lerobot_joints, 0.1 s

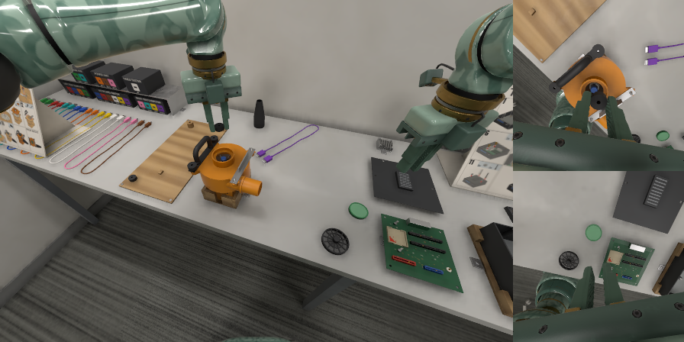R joints 128 63 -105 116 142 -115 81, 441 -302 1019, 0 -3 -100, 17 -99 3, 14. L joints 117 18 -98 74 142 -112 110, 570 90 1024, 0 0 -100, 31 -95 0, 23. Torso joints 258. Base. Head 0 48. Camera 179 0 1291, 67 0 -74, 0 -100 0
{"right_j1.pos": 127.8, "right_j2.pos": 63.0, "right_j3.pos": -104.7, "right_j4.pos": 116.4, "right_j5.pos": 142.0, "right_j6.pos": -115.4, "right_j7.pos": 81.0, "right_grip.pos": 13, "left_j1.pos": 117.1, "left_j2.pos": 18.0, "left_j3.pos": -97.8, "left_j4.pos": 74.2, "left_j5.pos": 142.0, "left_j6.pos": -112.0, "left_j7.pos": 110.3, "left_grip.pos": 21, "t1.pos": 258.3, "forward.pos": 0.0, "left.pos": 0.0, "turn_left.pos": 0.0, "pan.pos": 0.0, "tilt.pos": 47.9}

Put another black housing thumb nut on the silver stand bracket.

{"right_j1.pos": 127.8, "right_j2.pos": 63.0, "right_j3.pos": -104.7, "right_j4.pos": 116.4, "right_j5.pos": 142.0, "right_j6.pos": -115.3, "right_j7.pos": 81.0, "right_grip.pos": 13, "left_j1.pos": 117.6, "left_j2.pos": 8.8, "left_j3.pos": -99.3, "left_j4.pos": 65.2, "left_j5.pos": 143.1, "left_j6.pos": -110.7, "left_j7.pos": 116.4, "left_grip.pos": 12, "t1.pos": 258.3, "forward.pos": 0.0, "left.pos": 0.0, "turn_left.pos": 0.0, "pan.pos": -0.1, "tilt.pos": 47.9}
